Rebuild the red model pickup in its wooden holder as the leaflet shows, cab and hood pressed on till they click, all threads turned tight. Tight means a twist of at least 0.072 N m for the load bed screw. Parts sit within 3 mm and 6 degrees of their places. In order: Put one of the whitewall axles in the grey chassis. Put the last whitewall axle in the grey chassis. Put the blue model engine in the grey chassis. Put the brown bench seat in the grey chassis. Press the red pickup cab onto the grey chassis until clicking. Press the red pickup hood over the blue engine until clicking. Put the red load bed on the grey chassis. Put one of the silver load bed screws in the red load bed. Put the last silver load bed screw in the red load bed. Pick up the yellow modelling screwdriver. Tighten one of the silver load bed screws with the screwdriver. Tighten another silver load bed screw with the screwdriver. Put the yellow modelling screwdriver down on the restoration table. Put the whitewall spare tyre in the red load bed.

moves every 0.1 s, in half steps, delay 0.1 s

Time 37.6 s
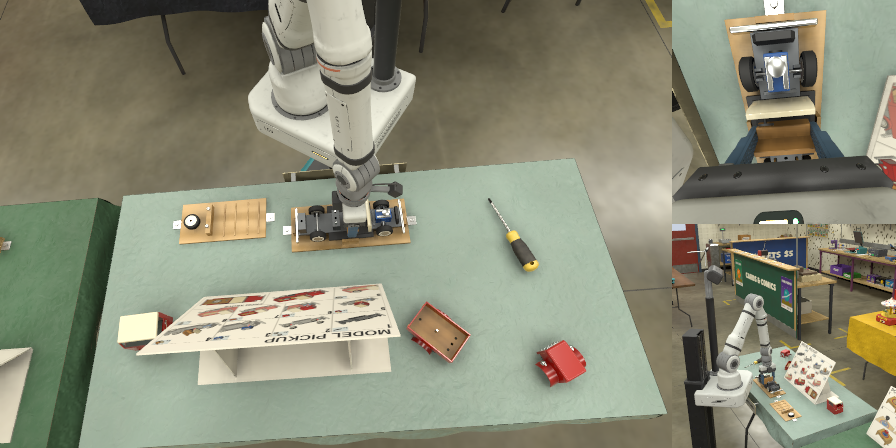C566 R496715345493600500508500400070e492565366

hold
hold
R499492503
R499468503
R497438499498502501500
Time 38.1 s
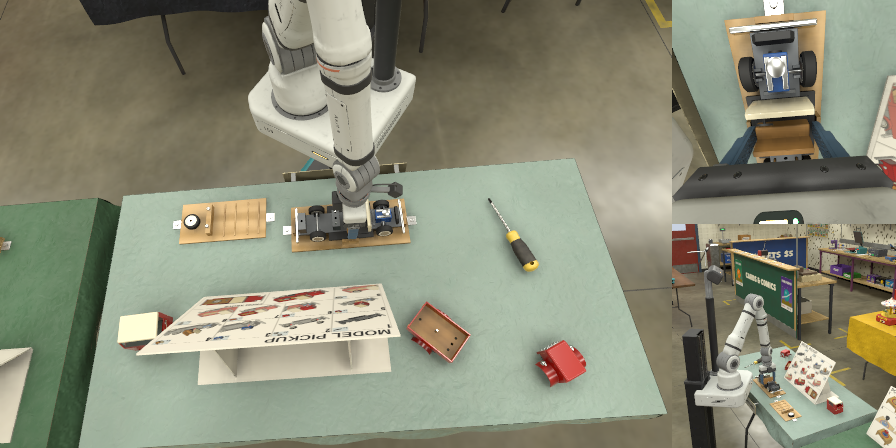C566 R496714345493600500508501400079e491565366

R488412499498504501500
R466408498499510498500
R422436491499522498500
R383470484499536498522
R363492478499542498500
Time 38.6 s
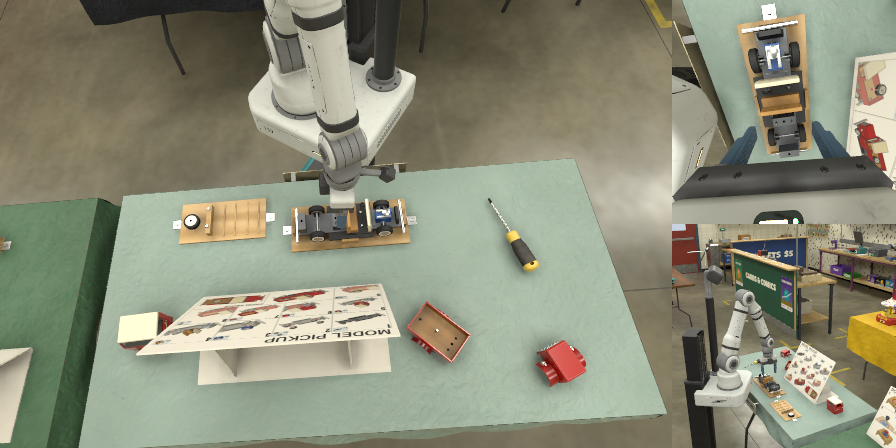C566 R488696344494600499499499400079e479554385

R358498476497544499500
R358500472498544501500
R359500464498546501500
R360502457498546501500
R362502452497546499500
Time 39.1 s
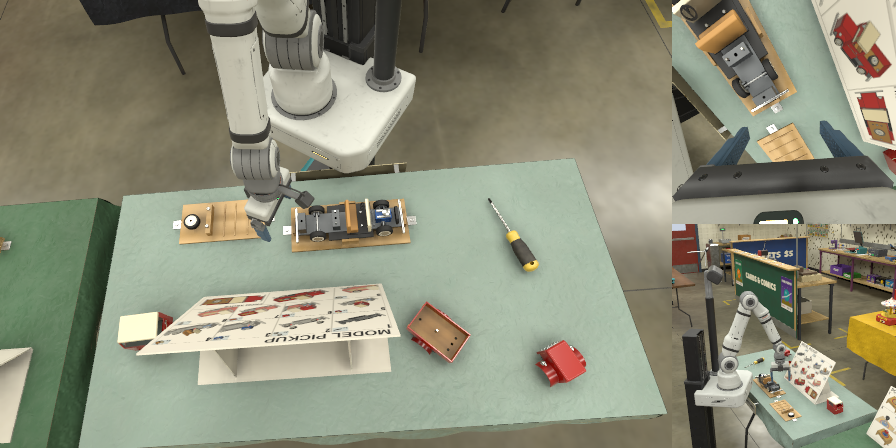C566 R453694337496600500461498408101e462554383

R365500444497546499500
R370500435498548501500
R376502424500548500500
R385502414500548500500
R397502402500546500500
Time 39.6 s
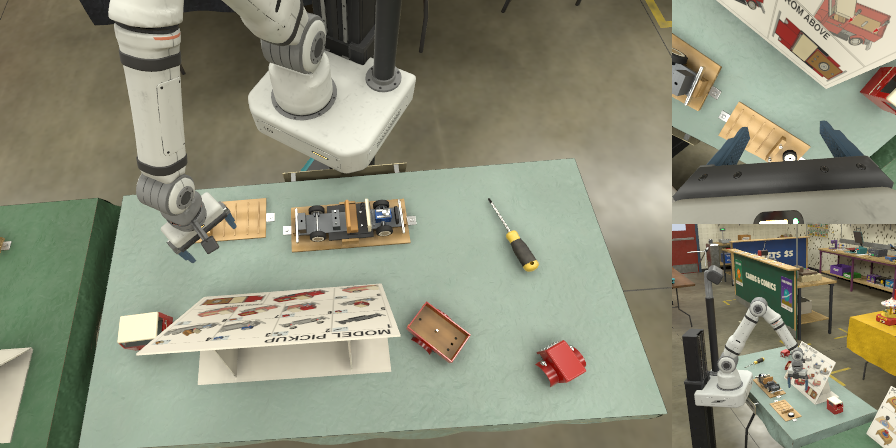C566 R419694322498600500426498433101e445561373

R406500393497544499500
R414502385497544499500
R416502382499544498500
R419502383500544500500
R431506395498538501500
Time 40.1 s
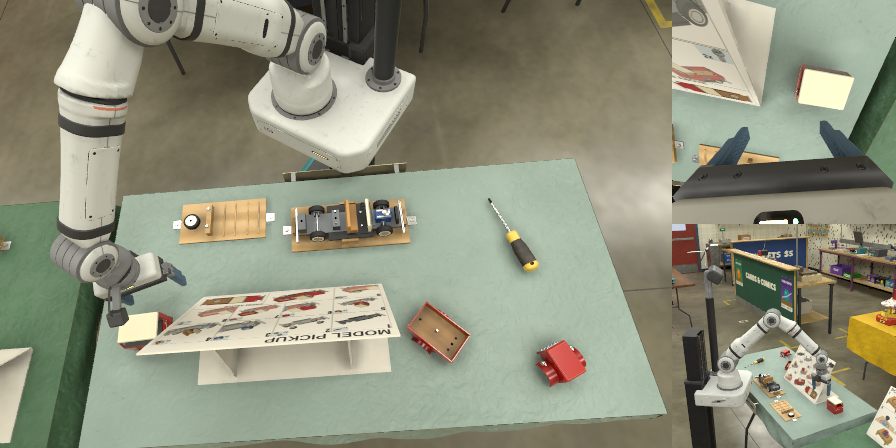C566 R396694297500600500407500464101e432578357

R462522429498526501500
R489530461498514501500
R502522484498506501500
hold
hold
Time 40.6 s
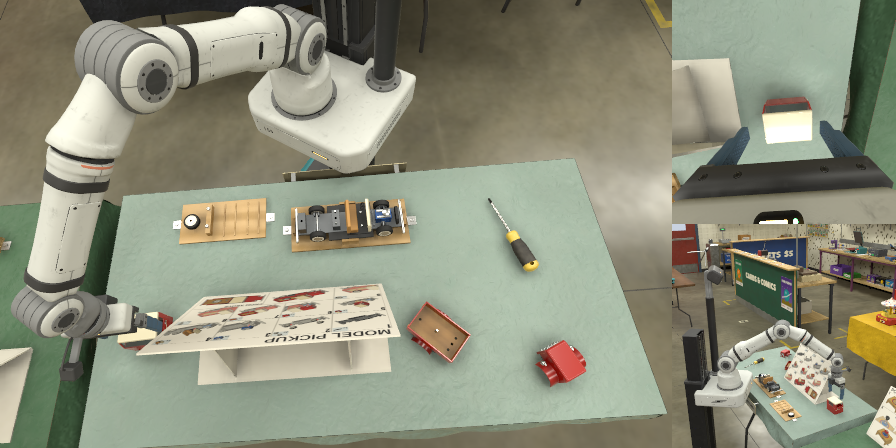C566 R385699277500600500401500488101e426593347

hold
R494518507
R488538512
R489554509
R496556502
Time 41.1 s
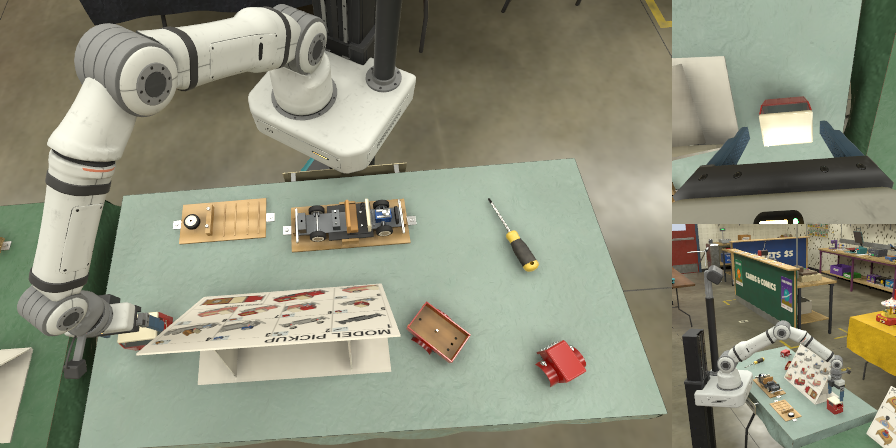C566 R384703279500600500401500488101e425594347

R502554499
R500546500
R500528500
hold
hold
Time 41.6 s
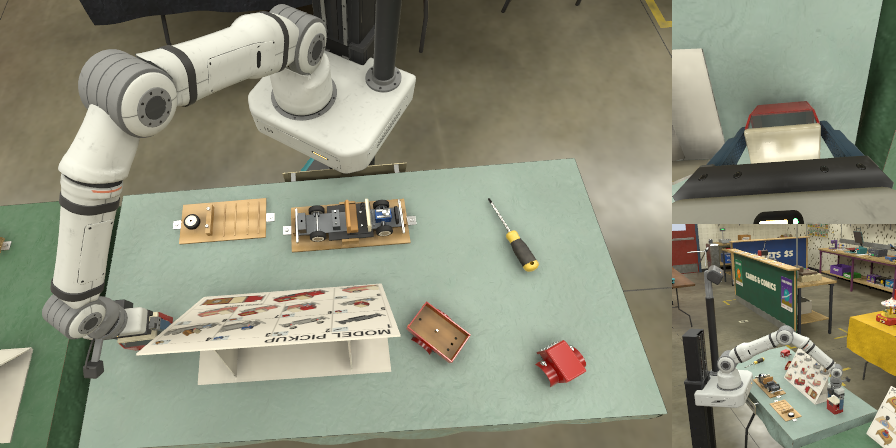C566 R383715279500600500401500488101e422601344

R501498502500500500472
hold
R500500500
hold
hold
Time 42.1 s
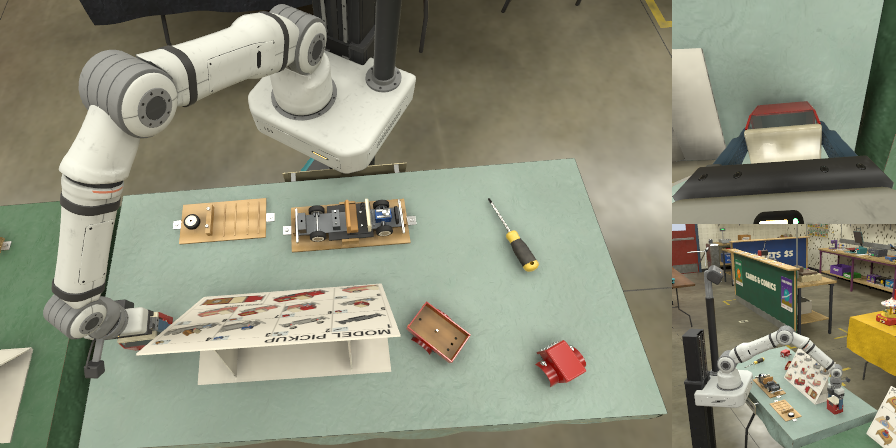C566 R384715279500600500401500488086e422601344

hold
hold
hold
R501474502
R502444504500498500500
R508412512500496500500
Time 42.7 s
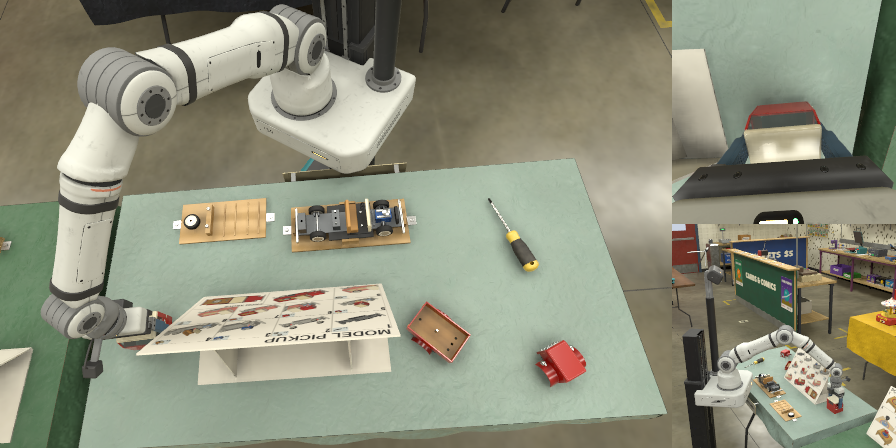C566 R384712279500600500401500488083e423600344

R517398523500492500500
R531398541500486500500
R544408559500478500500
R561432582502470499500
R574454601502464499500
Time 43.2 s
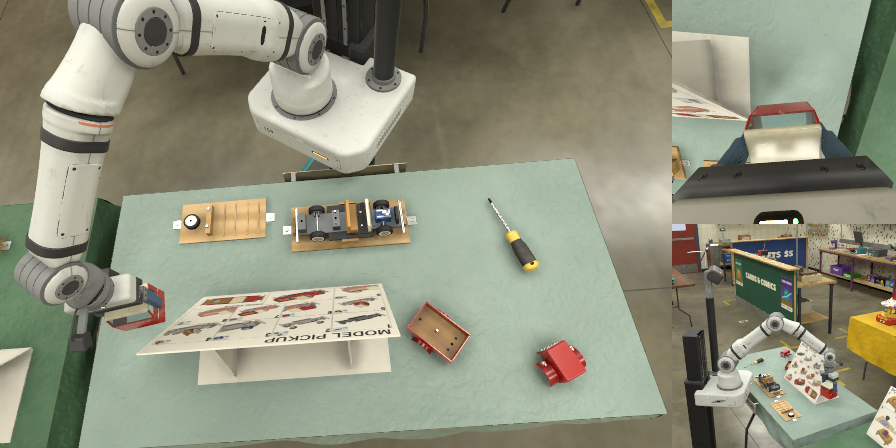C566 R391688289500600499403499475083e430581355

R582478610502460499500
R587492610502458499500
R594500607502456499500
R600500600500456500500
R606498595500456500500
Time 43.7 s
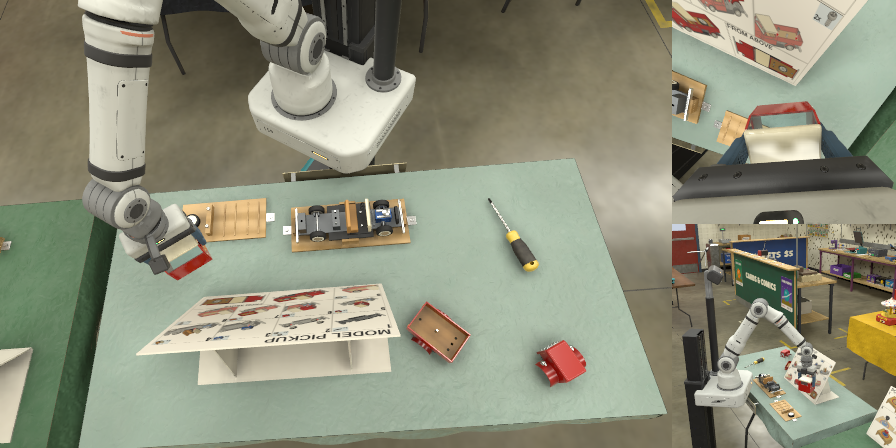C566 R411684314500600500417500444083e444561374

R612500588502454499500
R618500577502454499500
R625500564502454499500
R631500553502454499500
R635500543501456497500
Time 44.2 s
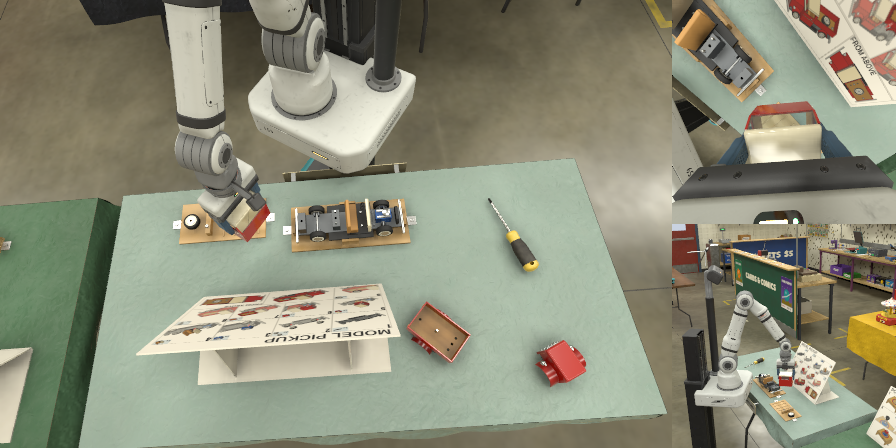C566 R444684337499600500450499414083e459551391

R638500528501456497500
R641500520501458497500
R643500515499458498500
R640500514499458498500
R633508513501460497500
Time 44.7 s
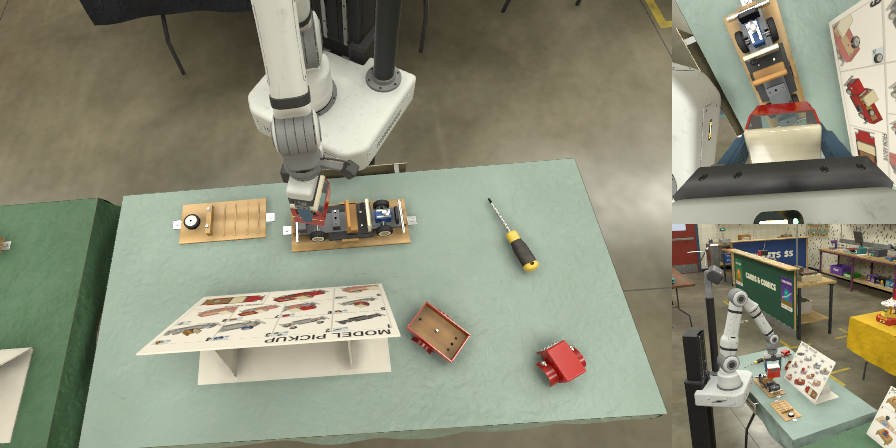C566 R477684343499600500483500402083e471549398

R619520510501466497500
R578536507501478497500
R537544503501490497500
R511532500
hold
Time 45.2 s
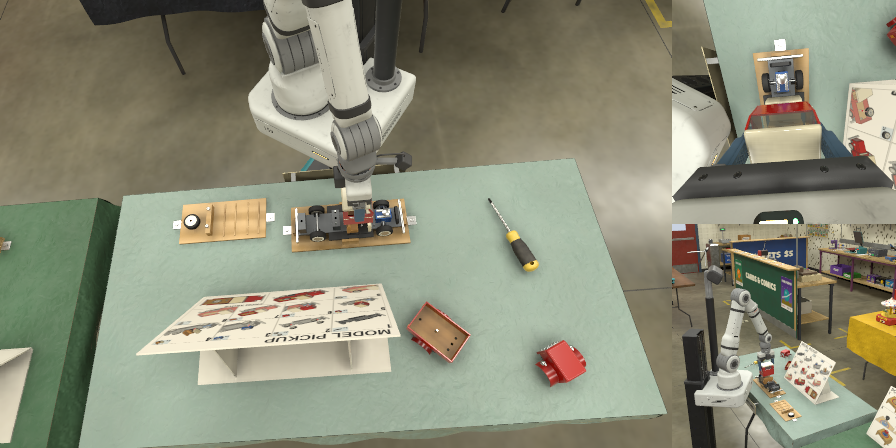C566 R501692346500600500508500400083e481552390

hold
R500498500
R499502498
R500512500
R502520499
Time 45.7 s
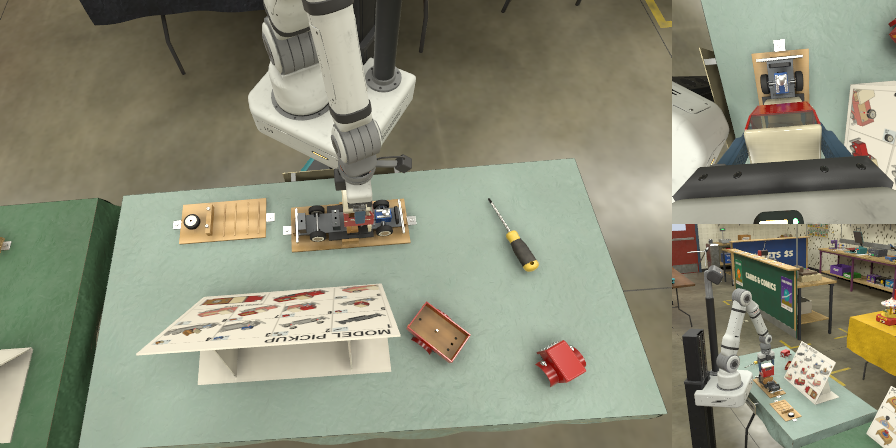C566 R501693346500600500507500400083e482553388

R502528499
R502534499
R500536500
R500536500
R498530501
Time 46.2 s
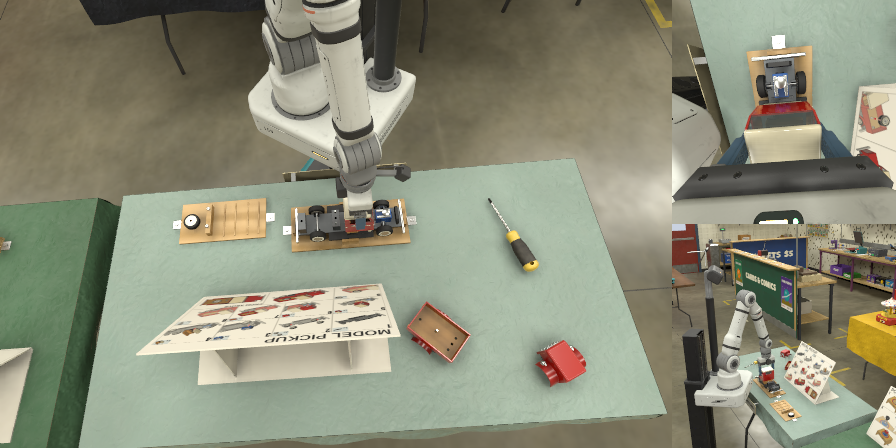C566 R501701346500600500507500400083e486556381

R498522501
R500516500
R500514500
R500508500
hold
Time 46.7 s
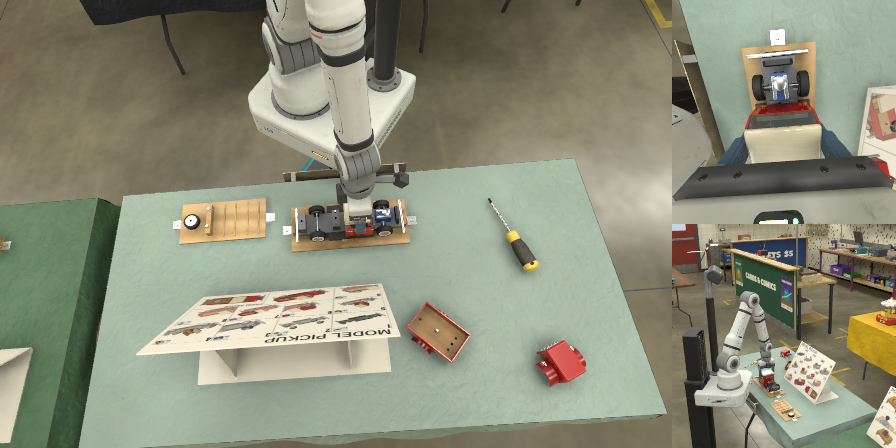C566 R501707346500600500507500400083e488560374

hold
R500504500
R500508500
R500514500
R500518500
R500520500
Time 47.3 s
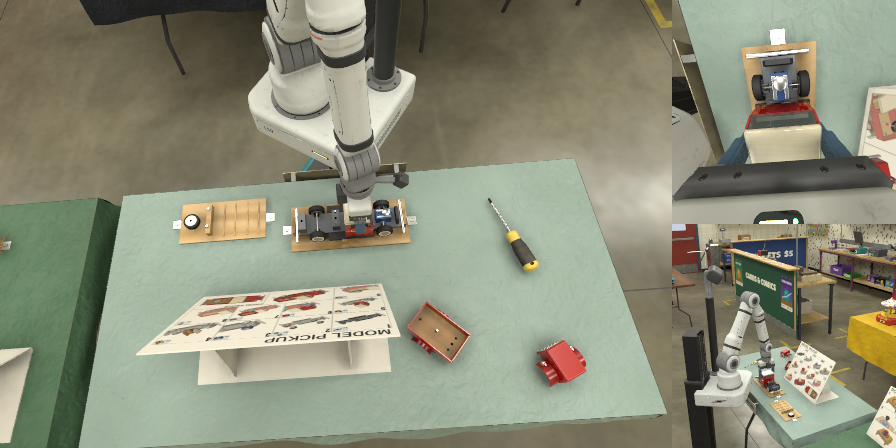C566 R501707346500600500507500400083e489560373

R500522500
hold
R500520500
R500510500
R500504500
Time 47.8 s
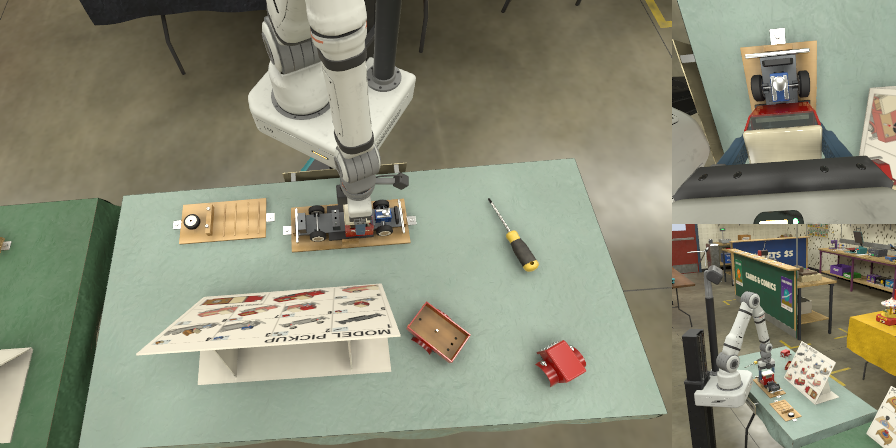C566 R501708346500600501508501400083e489561373

R500496500
R500492500
R500490500
hold
hold
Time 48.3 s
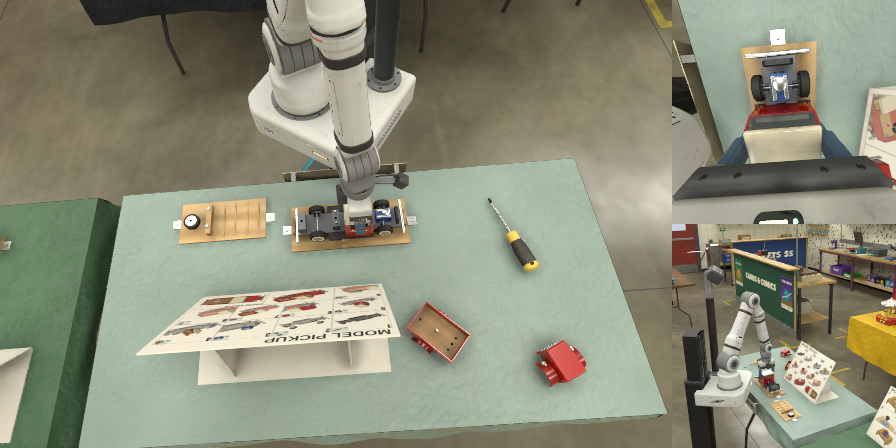C566 R501708346501600500508500400083e489560374

hold
R500500500
R500504500500500500510
R500504500500500500509
hold
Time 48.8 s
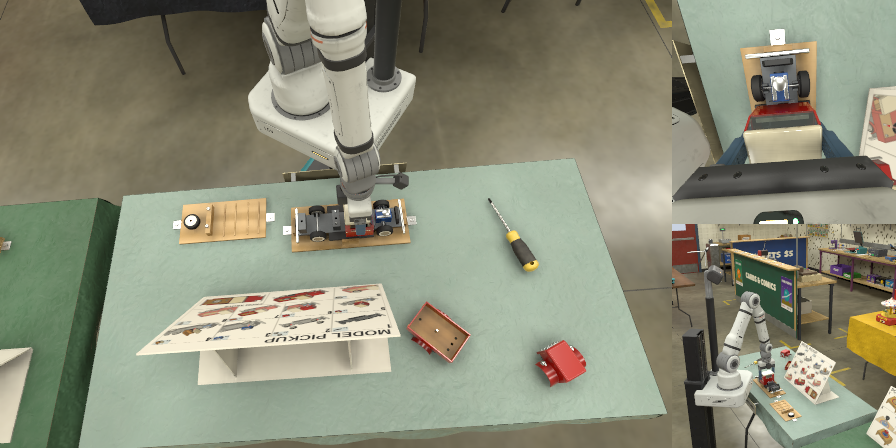C566 R501708346501600500507500400089e489561373

hold
R498494501
R498468501
R499442503
R499428503
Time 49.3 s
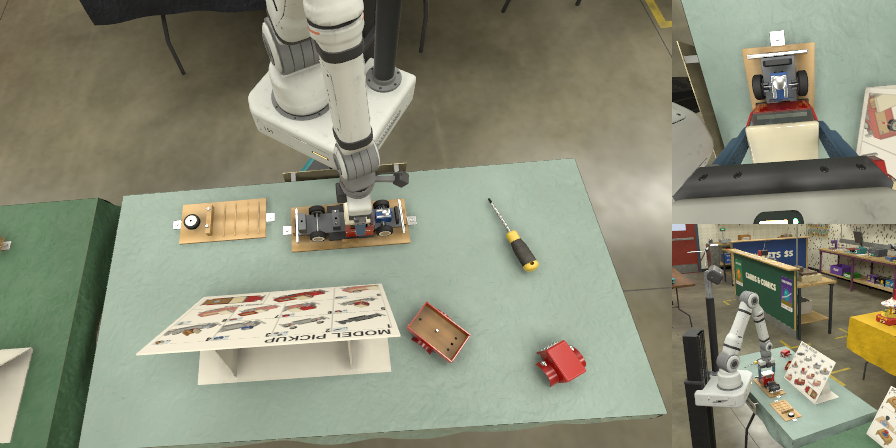C566 R501704346501600500508500400092e488559375

R501432502
R500458500
R500486500
hold
hold
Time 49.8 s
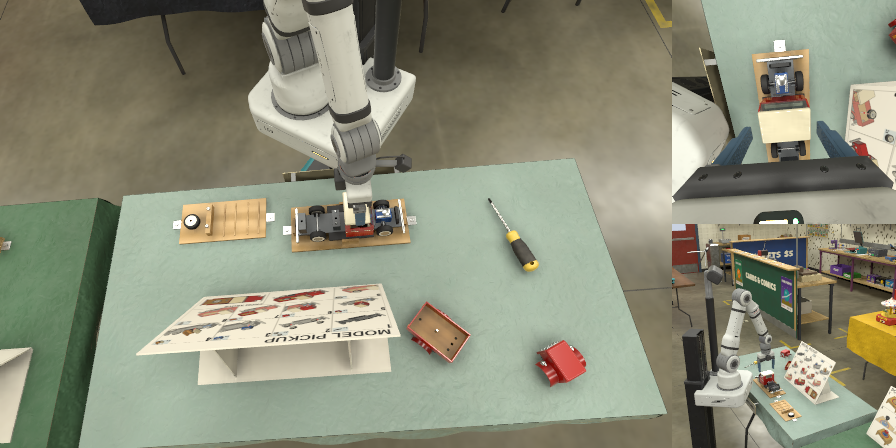C566 R501693346501600500507500400092e482553388

hold
B496500503
B488500509
R501498502 B479500517
B471499528
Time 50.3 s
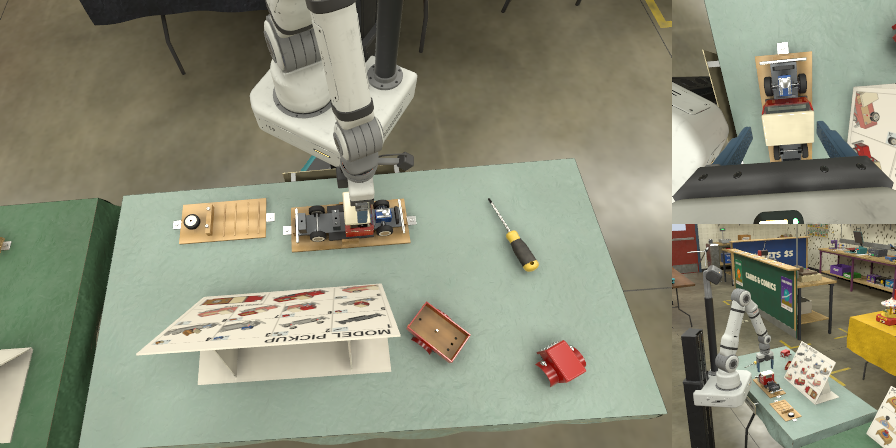C566 R503693349501600501508500400092e484553390

R503498503 B464499537
R503500501 B458499544
B454498551
B450497557
B447497560
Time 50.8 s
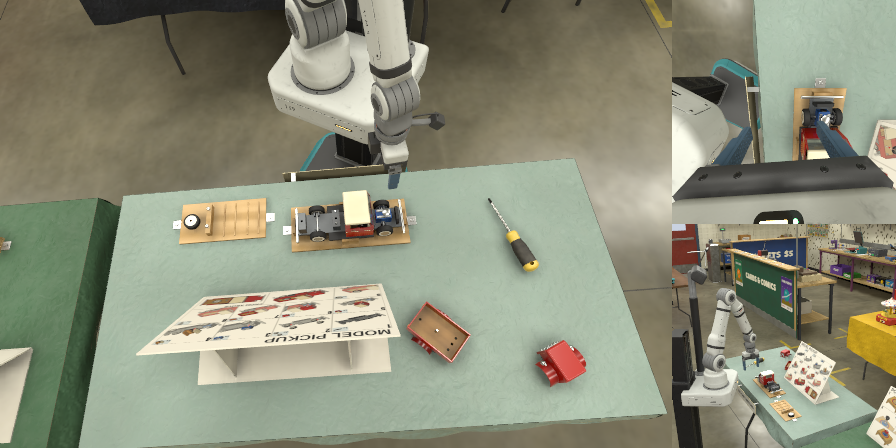C566 R519693368501600500515500401092e496553409

B446496562
B448496563
R500500500 B450495560
B453495555
B459494547
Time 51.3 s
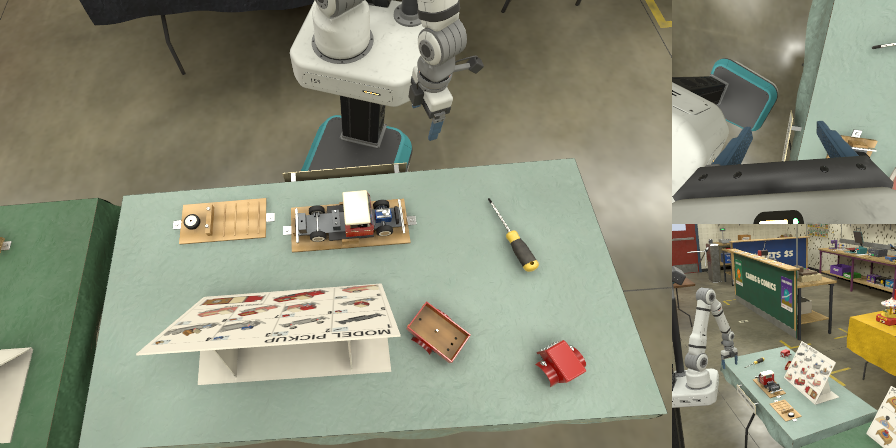C566 R544693402501600500532500405092e513553436

B465494538
B473493526
R497500499 B481493513
B490492503
B498492500
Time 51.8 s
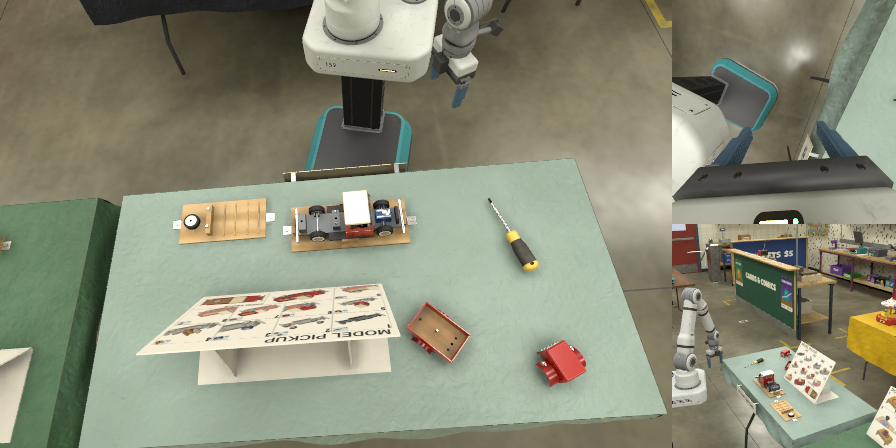C566 R557693422500600500542500409092e524553455

B507492508
B514492523
B521493543
B528494566
R503500501 B535496588
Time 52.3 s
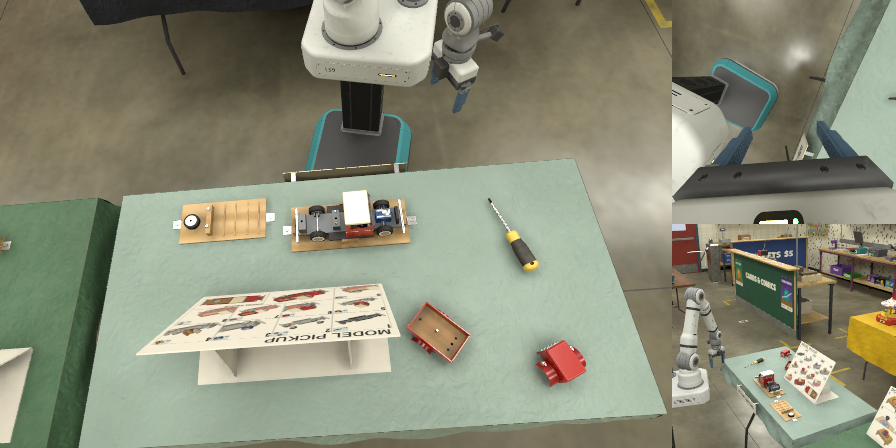C566 R556693417501600500543500410092e523553451

R503500501500498500500 B540497608
B544499621
B547502633
R501500502 B550505637
B549505634
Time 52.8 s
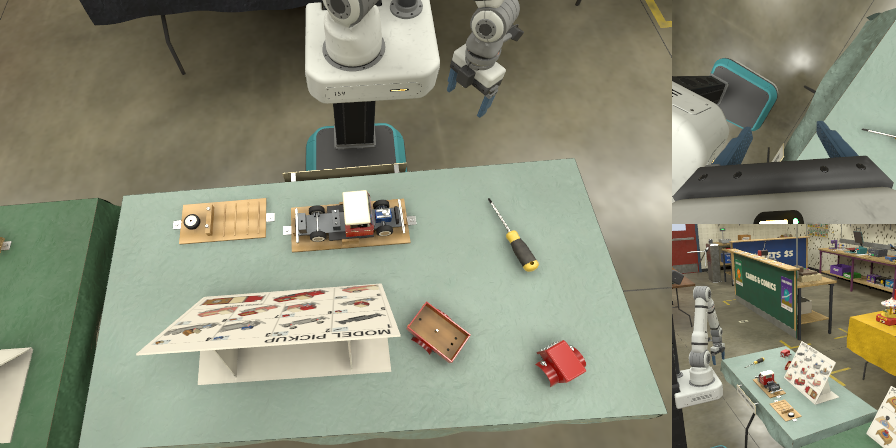C566 R571692412501600500564500423092e529553438

B544502626
B542507620
B538510602
B528505584
R487494506 B524507569
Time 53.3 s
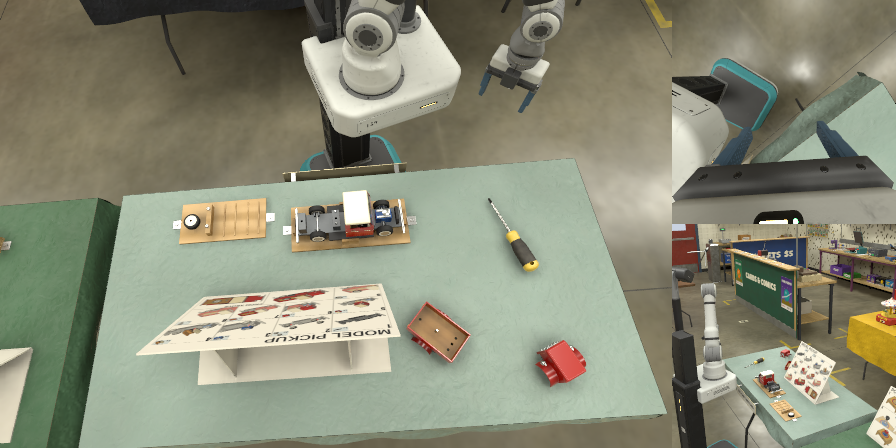C566 R589693413500600501583501445092e543553425

B520512539
R513506494 B512510519
R495498498
R490494502499502498500
hold
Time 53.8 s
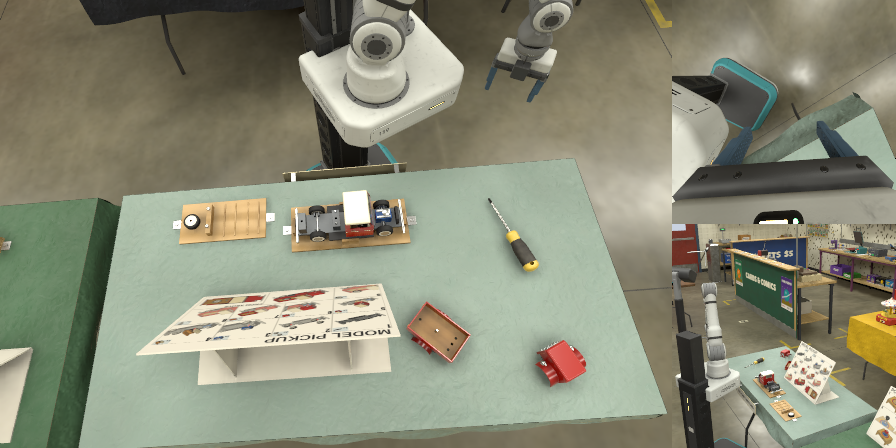C566 R594692419501600501591500458092e548553423

hold
hold
R500500500
hold
hold
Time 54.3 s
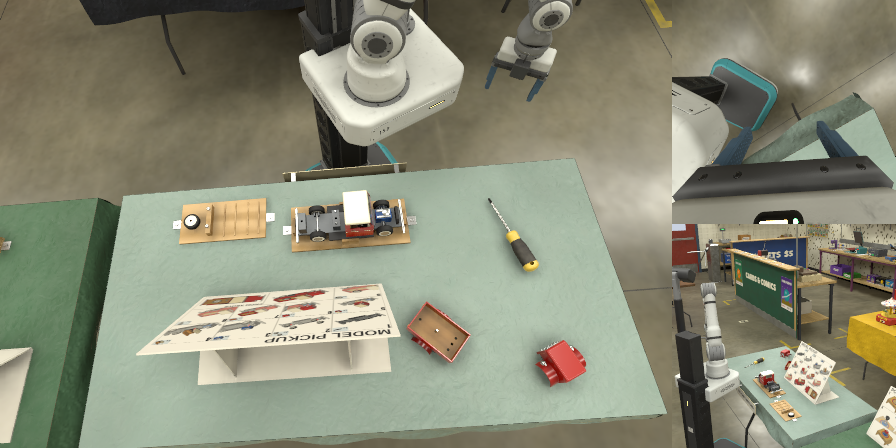C566 R594693419500600501590500457092e548553424

hold
hold
hold
R501500473500496500472 B500500500
R504502441500490500500
R505502404500484500500
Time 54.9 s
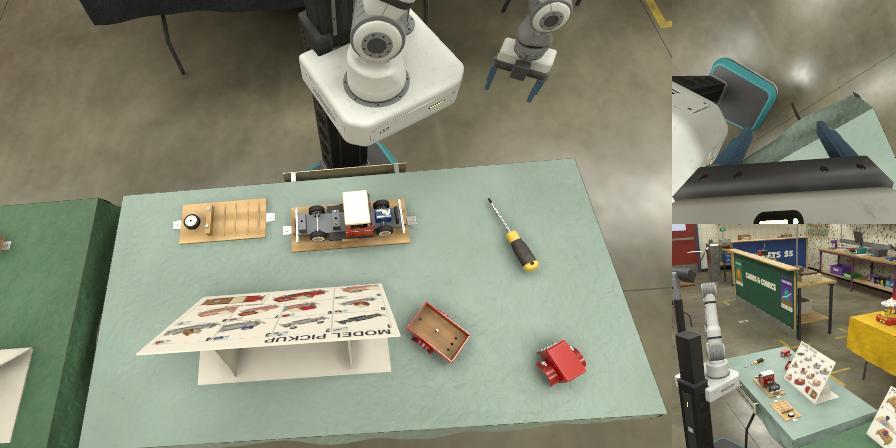C566 R594693417500600501591500458092e548553423

R508504371498480501500
R509506358498478501500
R507504359498476501500
R508504356498476501500
R510504355498476501500
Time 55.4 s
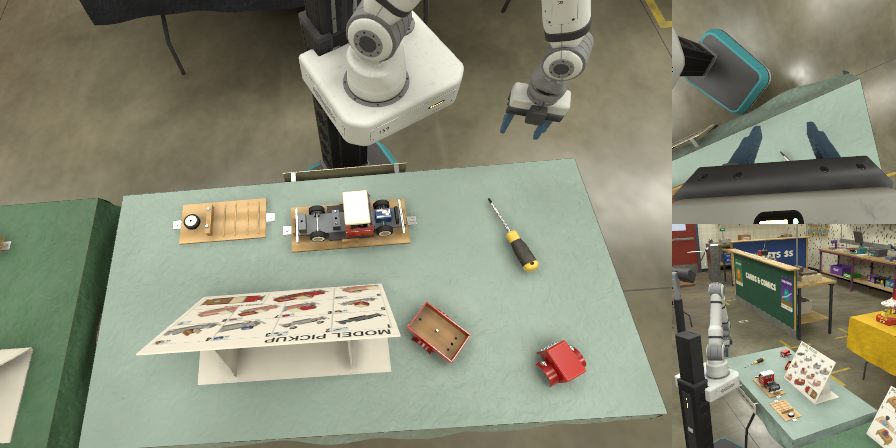C566 R596694389500600501596500473064e551556408

R508504356497476499500
R509504358497476499500
R509504358496476502500
R510504355496476502500
R510504355498476501500
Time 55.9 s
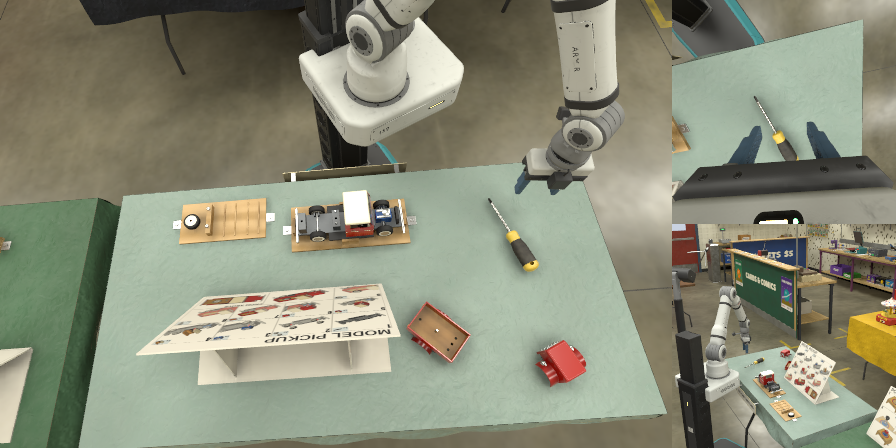C566 R599695348500600501600500497064e555564388

R509504358498478501500
R509504358498478501500
R511504357497476499500
R511504357497476499500
R511504357498476501500
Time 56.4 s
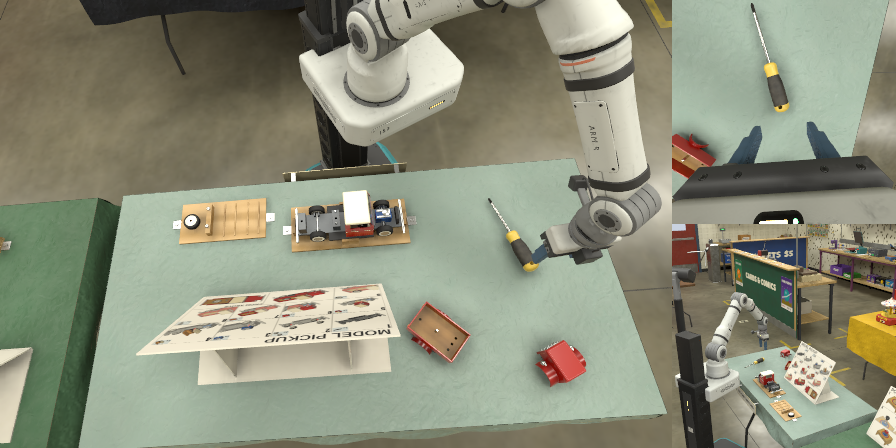C566 R601696310500600501598500518064e557579368

R511504357498476501500
R510506360498478501500
R508510376497480499500
R508516391497482499500
R510526419498486501500
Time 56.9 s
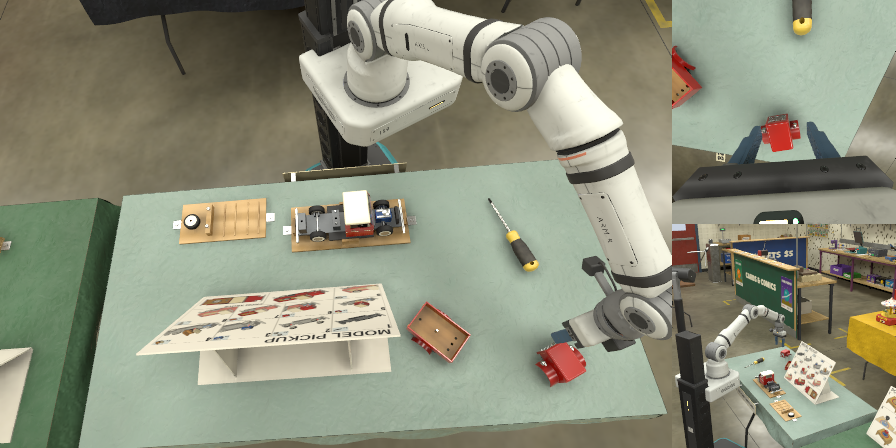C566 R603698277500600501593500536064e559604349

R507542451498492501500
R504540480
R502520495499498498500
hold
hold
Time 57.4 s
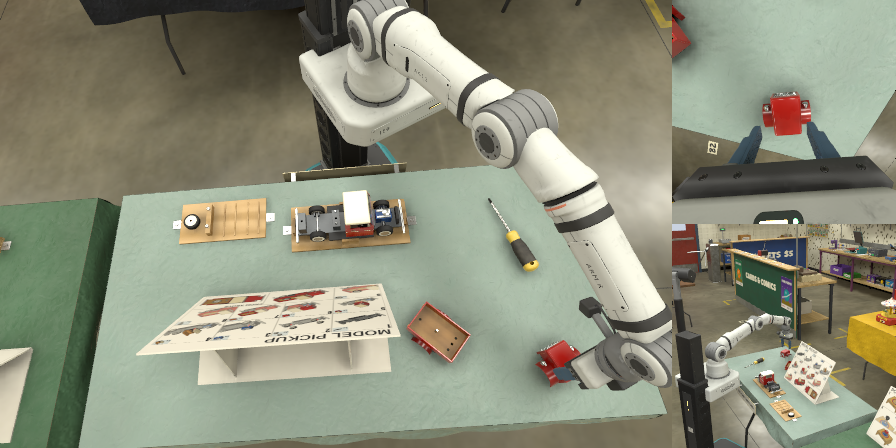C566 R604706262500600500589500545064e560625341

hold
hold
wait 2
R502498499
hold
hold
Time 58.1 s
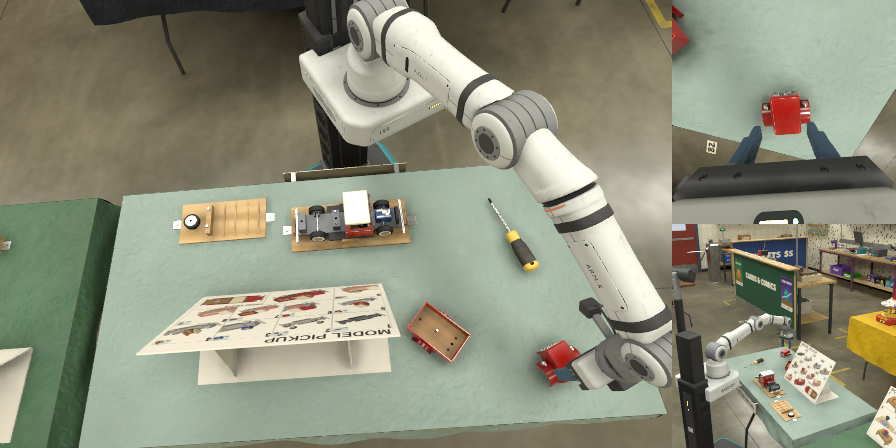C566 R604706262500600500589500545064e560625341

R499500503
R499502503
R501518508
R502538514
R501548513
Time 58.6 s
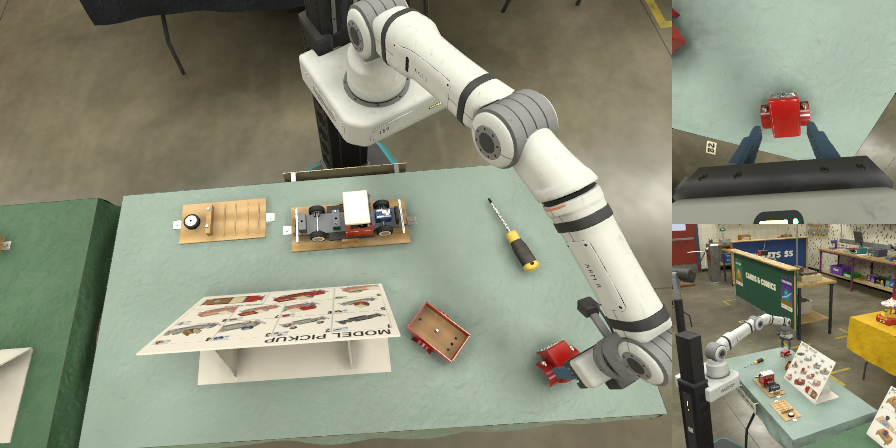C566 R604708263500600500589500545064e561625341

R500546504
R500530500
hold
hold
R500498500500500500474
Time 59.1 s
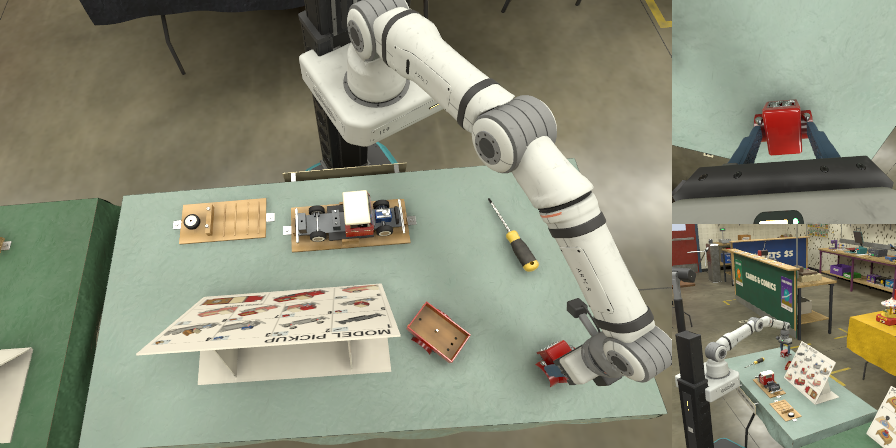C566 R604716264500600500589500545064e561628341

hold
hold
hold
hold
hold
